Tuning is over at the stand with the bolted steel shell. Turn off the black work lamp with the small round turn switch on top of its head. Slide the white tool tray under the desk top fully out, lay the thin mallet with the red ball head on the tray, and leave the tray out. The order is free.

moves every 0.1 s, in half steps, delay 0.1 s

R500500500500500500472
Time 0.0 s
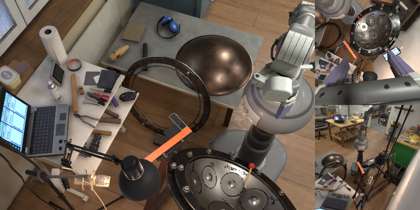C558 R574717386500600500537500407094e609699451

R483508497499502502500
R456520491500502504500
R422534481498506511500
R391544474497512519500
R373548469495516527500
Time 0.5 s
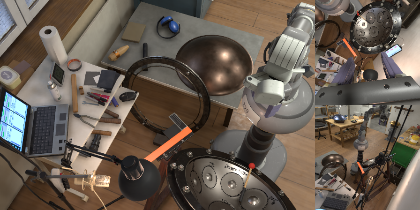C558 R567720384497600500536501407066e607700450

R361548469493520533500
R355548467492522535500
R353548466491522537500
R354548465492522540500
R355546467492522540500
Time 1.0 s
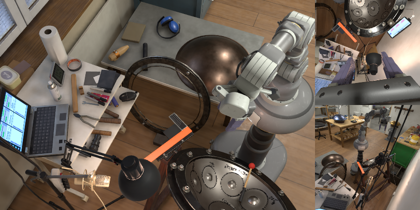C558 R540730378477597497522503403066e601704444

R355546467492524540500
R355544467492524540500
R353544466490524541500
R355544467492524542500
R357546468492522542500
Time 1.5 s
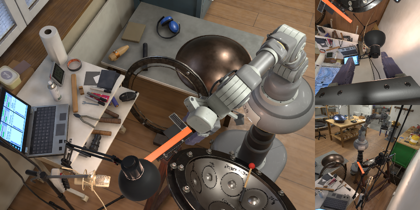C558 R512739372453588499506502400066e593710436

R357548468492522540500
R359552468492522540500
R361556469493522538500
R372560471494520536500
R384564474494518532500
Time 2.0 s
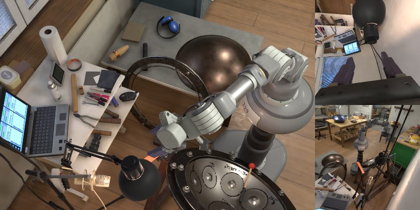C558 R485749366433574504490497401066e582722425

R406564481494512525500
R430558487497508517500
R458544492
R479526496
hold
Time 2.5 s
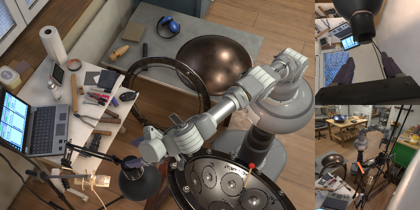C558 R469760363424565508484493402066e573738417

hold
hold
hold
R500502500
R493514500
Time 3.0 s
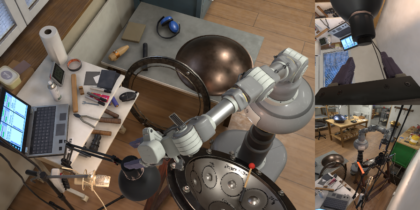C558 R469761363424564508484493402066e573739417

R485530502
R479544503
R480550502
R486546500
R493540500
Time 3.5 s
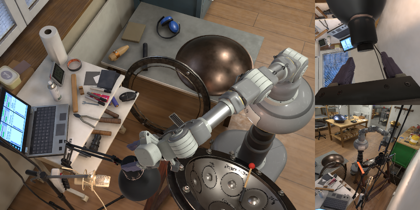C558 R466768363424564508484492402066e571741416

R498526499
R500514500
hold
R500500500500500500470
hold
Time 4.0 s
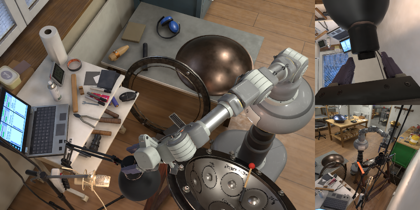C558 R465772363424564508484492402066e571741416

hold
hold
hold
hold
hold
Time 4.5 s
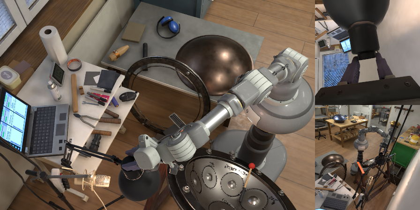C558 R465772363424564508484493402041e571741416

hold
hold
hold
R500500500496490502500
R500500500493478503500
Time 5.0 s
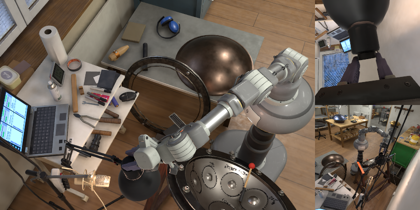C558 R465772363424564508484493402041e571741416

R500500500492464505500
R502500501491456504500
R503500499490450505500
R503500499488450504500
R501500498488448504500
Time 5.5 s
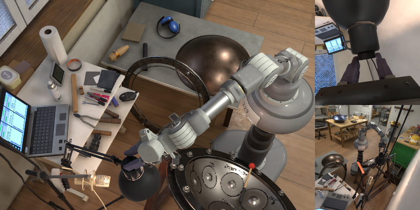C558 R465772362423562485510488401041e575729424

R500500500488448504500
R500500500488448504500
R499498502489450507500
R499498502489450507500
R497496501489450507500
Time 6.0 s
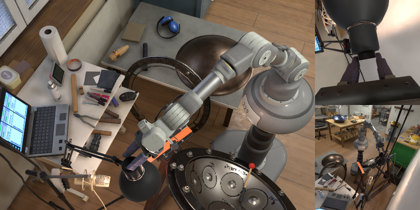C558 R466773361432557454544482412041e570722440

R497496501489450507500
R497494501489450507500
R496494502487450506500
R496492502487450506500
R495490504487450506500
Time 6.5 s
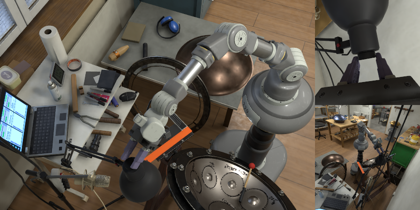C558 R467773360451551430572479434041e554730461

R495490504487450506500
R495490504487450506500
R495490504487450506500
R497490505487452506500
R497492505489456507500
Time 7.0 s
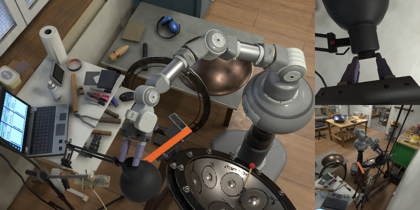C558 R467772360477544413591478465041e541751471

R498494503490464505500
R500496504492472505517
hold
R498496503497492501500
hold
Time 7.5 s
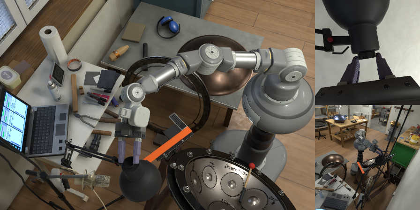C558 R467772360495539408597479486042e537763463

hold
hold
hold
R502500501
hold
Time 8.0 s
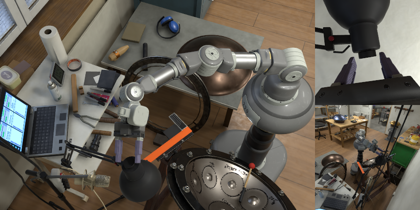C558 R466772361496539408597479487058e537763462

hold
hold
R498478525499500502500
R496458552501500503500
R492446592505504508500e503466578
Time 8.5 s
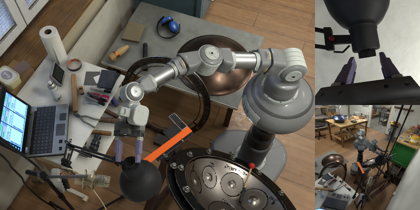C558 R466771362496538408597479487058e537763463

R492450621509506513500
R492478639514508519500
R494504648518510523500
R495534650521512527500
R496552649522514528500
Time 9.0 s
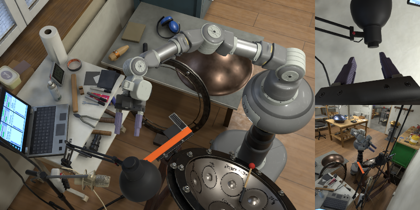C558 R464765386487544411598491481058e539756483

R497566647523514531500
R499570644525516532500e552480627
R498578641525516532500e555484615
R499580639526516530500
R499584637526514530500
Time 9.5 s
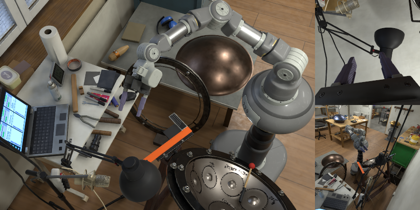C558 R464778414467552421594516471058e548751510

R500586635526514530500
R499588632525516532500
R499590632525516532500
R500590630525516532500
R500592630525516532488
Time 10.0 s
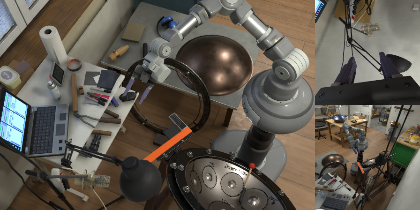C558 R463795440448555435585541466058e560747526

R500592628525516532500
R501594626525516532500
R501594626525516532500
R501594626525516532500
R501594629525518532500
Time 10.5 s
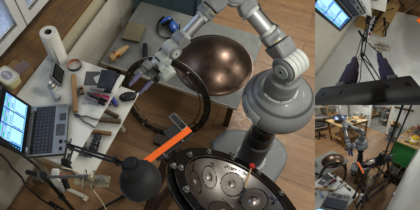C558 R463814465430550450569564466046e568742531

R501592629526518530500
R501592629526518530500
R501592629525518532500
R501594626525518532500
R502596624525518532500e474584531
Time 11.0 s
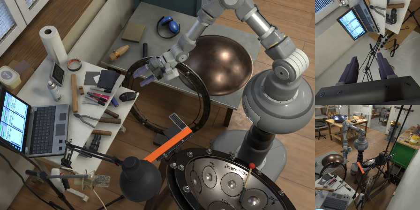C558 R463832489415540465550582472046e565742528

R503598623525518532500e478596538
R502600620525518532500e483608541
R503602618525518532500e486622541
R504602616524518529500e492632540
R506604615524516529500
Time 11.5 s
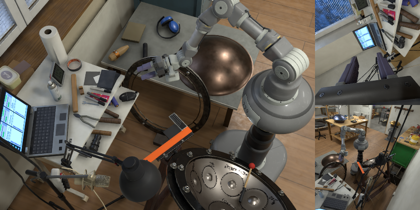C558 R464851513405525481528594482046e561761535

R504606614522516528500
R504610609521516530500
R504612602521516527500
R505614589517514525500
R506614573514512519500
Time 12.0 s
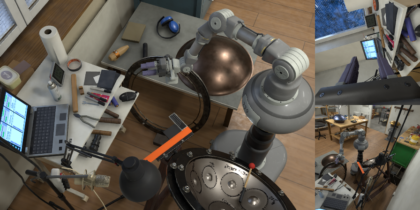C558 R464871534401507493508600494046e561788540

R504602550509508513500
R502584530505506508500
R500554514502504504500
hold
hold
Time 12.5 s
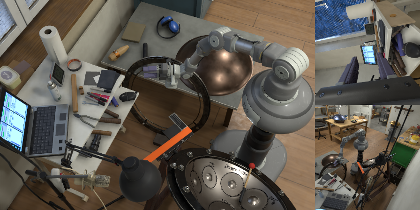C558 R465888543400499496500600500046e562813536

hold
R500500500
hold
R500500500e506502506
R500506500e506510506
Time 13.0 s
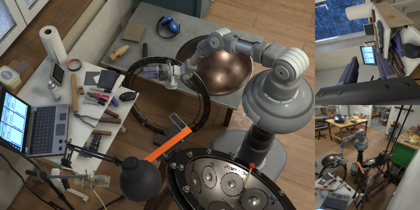C558 R465889543400500497500600500046e562814535

R500516500e504518505
R501530498e502530501
R501544498e500544500
R500558500e499558497
R500570500e500572496
